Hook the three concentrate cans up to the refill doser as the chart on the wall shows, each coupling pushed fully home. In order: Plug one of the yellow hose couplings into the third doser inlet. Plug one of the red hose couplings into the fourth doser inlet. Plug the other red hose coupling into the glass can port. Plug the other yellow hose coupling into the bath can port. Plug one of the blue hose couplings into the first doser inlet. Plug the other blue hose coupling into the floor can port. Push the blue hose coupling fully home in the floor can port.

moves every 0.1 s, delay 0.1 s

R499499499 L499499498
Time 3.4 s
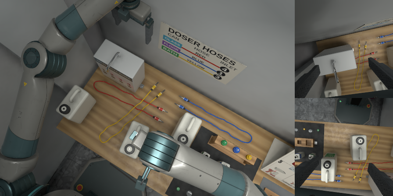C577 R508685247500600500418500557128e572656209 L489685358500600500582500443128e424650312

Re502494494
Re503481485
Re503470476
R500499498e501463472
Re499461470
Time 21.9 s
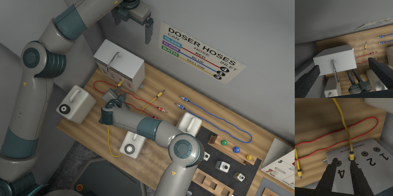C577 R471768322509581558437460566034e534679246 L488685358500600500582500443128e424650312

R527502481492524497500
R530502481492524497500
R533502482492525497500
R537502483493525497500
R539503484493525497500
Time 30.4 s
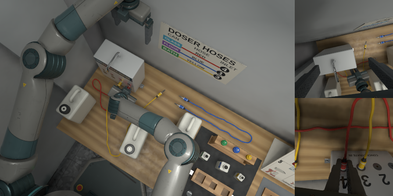C577 R476779328508586551416479550014e531685248 L488685357500600500582500443128e424650312

hold
hold
hold
hold
hold
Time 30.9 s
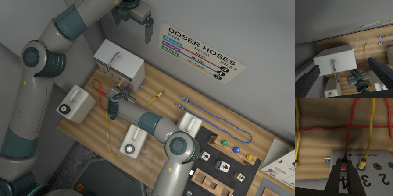C577 R476779328510585552416479550014e531684248 L488685358500600500582500443128e424650313

R499499497500500500520
hold
hold
hold
hold
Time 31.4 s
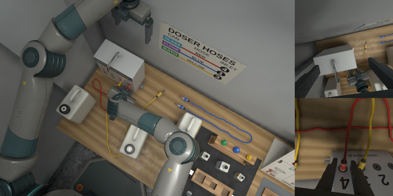C577 R476780328510585552416479550034e531684248 L488685358500600500582500443128e424650313

hold
R500492495500501500500
R499485490500502500500
R499471480499506500500
R501463473499510499500
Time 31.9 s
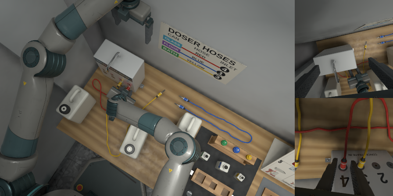C577 R475777326510585552416479551034e531683248 L488685358500600500582500443128e424650312

R506467472498515499500
R512479475497520499500
R517492480496523500500
R519499483496524500500
R521502484496525500500
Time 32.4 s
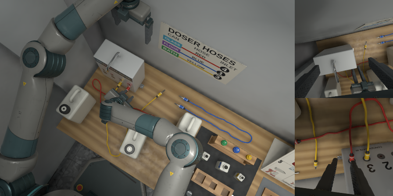C577 R479768317522586545431481570034e532675247 L488685358500600500582500443128e424650312

R521503484496525499500
R521503484496525499500
R520503484496525499500
R520503484496525499500
R519503484495525499500
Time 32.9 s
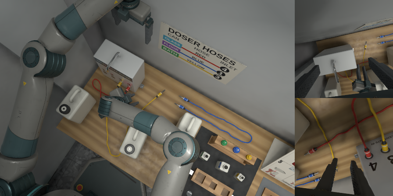C577 R487769311536588530458486590034e529677248 L488685358500600500582500443128e424650312

R519503483495525499500e493505503
R519503483496525499500e496507502
R519502483496525499500e498507501
R519503483496525500500
R519503484496525500500
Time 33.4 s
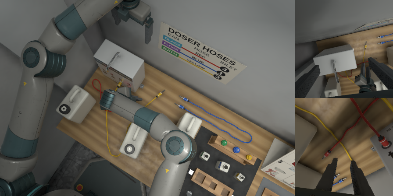C577 R495771305544589511492492599034e528679249 L488685358500600500582500443128e424650312

R518503484496525499500
R518503483496525499500
R516504483496524499500
R514514485496523499500
R511524488497520500500
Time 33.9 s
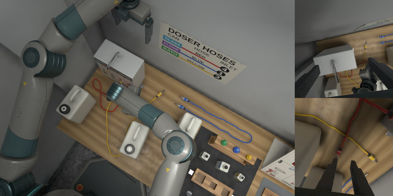C577 R502773299544589490526498597034e528683249 L488685358500600500582500443128e424650312

R506529492498515500500
R503526495499510500500
R501517497
hold
R500503498500501500500
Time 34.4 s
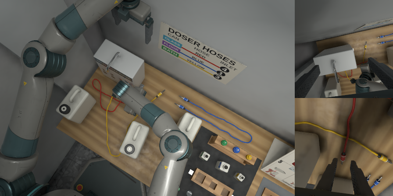C577 R504782297542589480542500591034e527691250 L488685358500600500582500443128e424650312

hold
hold
hold
R503505497
R507512495500500499500
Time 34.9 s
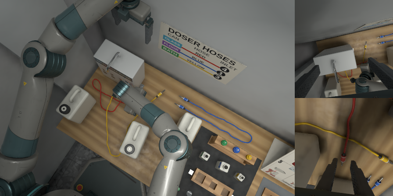C577 R504783297542589480543501590034e527692250 L488685358500600500582500443128e424650312

R512523492
R515530490
R515530490500500499500
R513524492
R508515495
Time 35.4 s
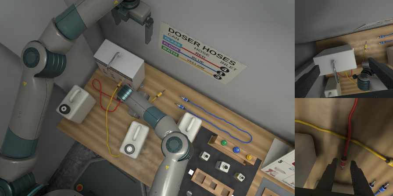C577 R509793294543588479543500590034e529697248 L488685358500600500582500443128e424650312

hold
R501502498
hold
hold
R500499498501500500466
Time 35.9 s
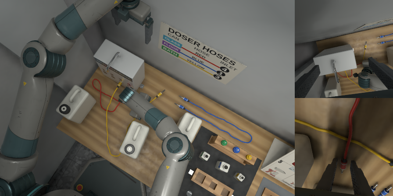C577 R510796294543588479543500590034e530699248 L488685358500600500582500443128e424650312

hold
hold
hold
hold
hold
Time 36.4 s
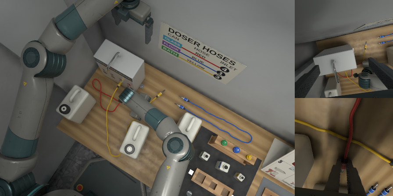C577 R510796294543588480543500590015e530699248 L488685358500600500582500443128e424650312

R497492501500500501500
R493483503500500503500
R486466506500500506500
R484452508500500510500
R491441508502500516500
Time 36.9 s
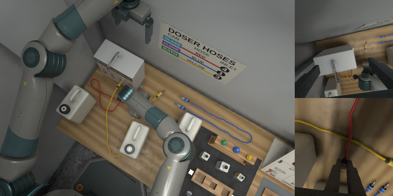C577 R507790295540590480543501590015e530697248 L488685358500600500582500443128e424650312

R502435508504500521500
R512433507505500524500
R517432506506500525500
R518433503507499526500
R515434501508499526500
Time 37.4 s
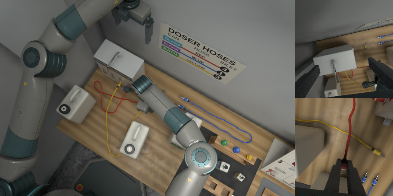C577 R509765299513598486541508591015e546683240 L489685358500600500582500443128e424650312

R508437493508499525500
R500441486508500525500
R490447476509500525500
R482452467509500525500e544503453
R473457459510499525500
